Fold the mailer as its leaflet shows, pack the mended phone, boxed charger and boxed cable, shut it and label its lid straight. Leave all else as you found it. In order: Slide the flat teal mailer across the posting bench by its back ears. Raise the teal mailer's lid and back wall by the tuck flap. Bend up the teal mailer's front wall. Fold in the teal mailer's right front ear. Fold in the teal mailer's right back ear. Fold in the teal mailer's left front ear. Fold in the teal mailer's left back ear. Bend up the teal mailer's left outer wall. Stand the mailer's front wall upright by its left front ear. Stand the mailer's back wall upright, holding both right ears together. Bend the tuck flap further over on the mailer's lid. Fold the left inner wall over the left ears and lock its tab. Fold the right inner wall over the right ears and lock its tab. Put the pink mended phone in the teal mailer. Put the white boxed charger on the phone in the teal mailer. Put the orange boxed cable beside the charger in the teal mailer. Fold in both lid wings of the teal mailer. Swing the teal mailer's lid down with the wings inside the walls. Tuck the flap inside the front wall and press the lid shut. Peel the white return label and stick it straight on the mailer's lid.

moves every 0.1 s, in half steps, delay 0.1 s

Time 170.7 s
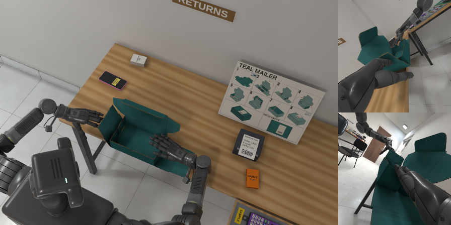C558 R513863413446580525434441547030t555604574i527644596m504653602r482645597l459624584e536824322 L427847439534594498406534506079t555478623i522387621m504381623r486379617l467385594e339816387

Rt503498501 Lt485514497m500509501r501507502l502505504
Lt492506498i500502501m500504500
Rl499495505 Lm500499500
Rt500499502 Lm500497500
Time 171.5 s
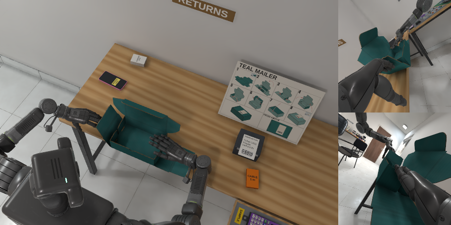C558 R513863413446580525434441547030t555604574i527644596m504653602r482645597l460622585e536824322 L428846439536593498407536508089t515506624i521403625m504401625r488398622l472399604e340816387

L524488507504510481500t500488500i500513500m500513500r500512500l500505502
L524488507504510481500t500487500i500512500m500512500r500512500l501508503
Rt500499502 L525490505504510481500t500494500i500505500m500511500r500512500l501513503
L526492503504508481500t500496500i500504500m500505500r500505500
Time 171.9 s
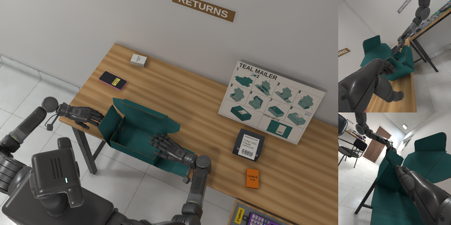C558 R513863413446580525434441547030t553604575i527644596m504653602r482645597l460622585e536824322 L433844440548588497414548516057t515490624i521420625m504417625r488414622l472407607e345820388

L524492502504508481500t500497500m500503500r500505500
Rt500499502l499496505 L525494501502508480500l500504500
Rt500499502 L525496501502506480500t500499500l500504500
Rt499499502 L526498499502504480500t501492499i500505500m500503500
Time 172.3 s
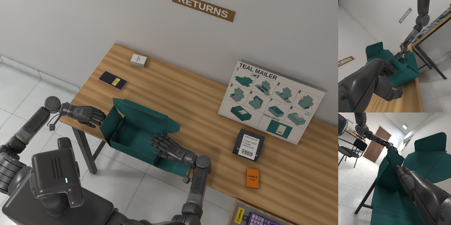C558 R513863413446580525434441547029t552604575i527644596m504653602r482645597l460623585e536824322 L438842441559580496422559522047t515485624i521423625m504423625r488421622l473418609e351823388

Rl499496505 L526498499500504479500t501485498i500508499m500504499
Rt499499501 L524498498499504481500t500499500i500499500m500499500
Rt500500501 L527500497499504481500t499505500
Rl498494506 L531500499500502484500t499509501m500495501
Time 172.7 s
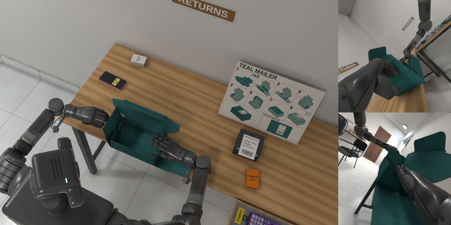C558 R513863413446580525434441547029t550605575i527644596m504653602r482645597l461625583e535824322 L443841440570571495432569525032t516475623i521429625m504427624r488422622l473421609e356827387

Rt502499501l497493507 L534502501501502487500
R499516497t501499501l497494506 L536504502500502488500
R500518496l497494506 L540506503m500501500
R500518496492502498500t501499501 L545508506500500496500i500498500m500501500
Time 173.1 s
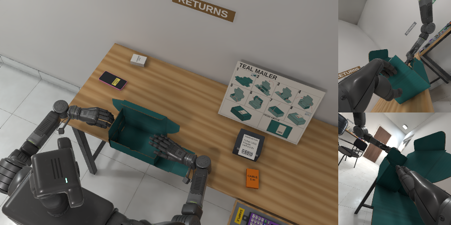C558 R513863413446580525434441547028t550605575i527644596m504653602r482645597l461623585e535824322 L450841440577564494440575526045t515483624i521424625m504422625r488422622l473421609e363830387

R500520496 L549508508
R500520496492500498500t501499501 L552510507i500496501
R501522494 L547510507504498509500i500495501
R500522493 L535508504511496520500i500496501
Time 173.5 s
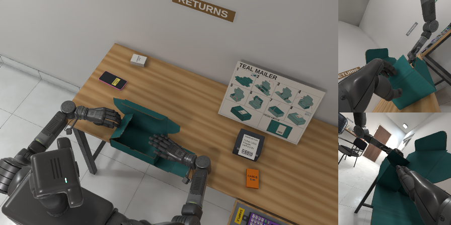C558 R513863413447581525434442547028t550606574i527644596m504653602r482645597l460623585e536824321 L458842441579561493442577526045t515484624i521425625m504423625r488422622l473421609e370831389

R500524493492500498500 L524506502518496529500
R498524492490500497500l498493507 L518506501522494534500i500499500
L513504501518494529500
L508502502511496518500i500501500
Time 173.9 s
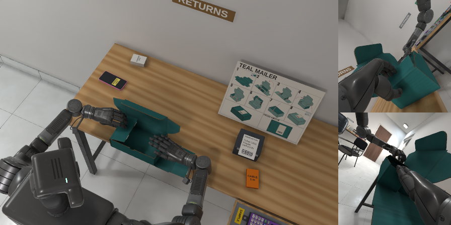C558 R514863413447581525434442547027t549606573i527644596m504653602r482645597l459624584e536824321 L463844442567574502429563532047t515484624i521421626m504423625r488422622l473421609e370829392

Rt502498503 Lt500499500i500502500
Rl500492508 Li500503500
hold
Li500504500
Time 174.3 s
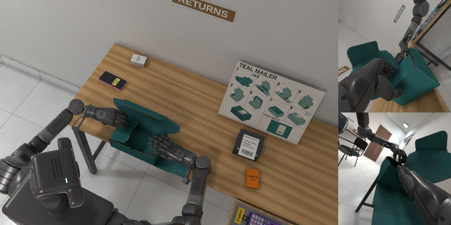C558 R514863413447581525433442547027t549606574i527644596m504653602r482645597l459623584e536824321 L464844442561579507424556534047t515484624i521420626m504423625r488422622l473421609e368828393

Rt503497503l500492508
L503504502504500505500i500505500m500503500r500503500l500502500
Rl500492508 L506510501515498514500t501492499i500504499m500502499r500505500l500505500
Rl500492509 L508516502525498521500
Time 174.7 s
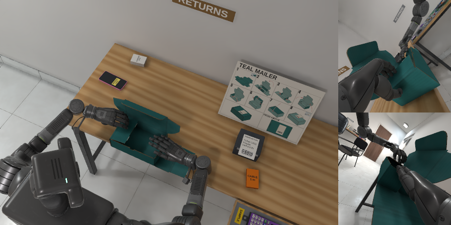C558 R514863413447581525434442547027t548606574i527644596m504653602r482645597l459622585e536824321 L464844442560579508424555534047t515484624i521421626m504424625r488423622l473421609e368828393

R500526493 L508520502532498525500t501492499i500504499m500501500r500504500
Rt502498503l500492508 L511522502532498525500i500505500
Rl500492508 L512522503532496525500t500496500l500501500
Rl501492508 L512522503532496525500t500496500i500505500m500501500
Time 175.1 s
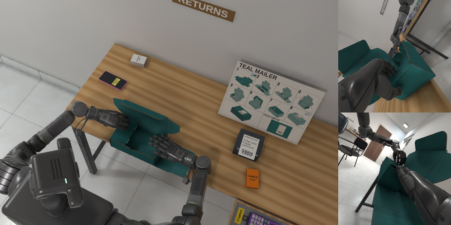C558 R514863413447581525434442547028t549606574i527644596m504653602r482645597l459623585e536824321 L464847443547585524416535542040t515479624i521423625m504426625r488428622l473426609e366826394

L512522503533498526500t500495500m500502500r499501500l500502500
R499526495t502498502 L512524503533498526500r499502500l500502500
L512526503532498525500t500493499i500503500m500502500l500502500
Rt503497502 L511526502532496525500t500492499i500503500m500502500r500502500l500502500
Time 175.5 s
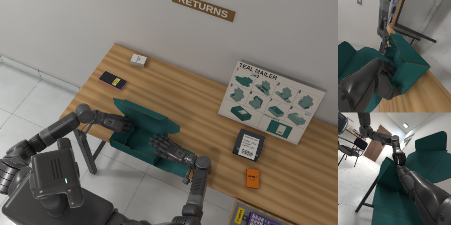C558 R514863413447581525434442547028t549606574i527644596m504653602r482645597l460623585e536824321 L466851444532584545411510545037t515478624i521426625m504427625r487429622l473427609e367825396

Rt502498503 L511524502532496525500t500494499i500502500
L511520502526498522500t500496500i500500501
L509514501515500514500t501497500i500499500m500499500
Lt501497500i500499500
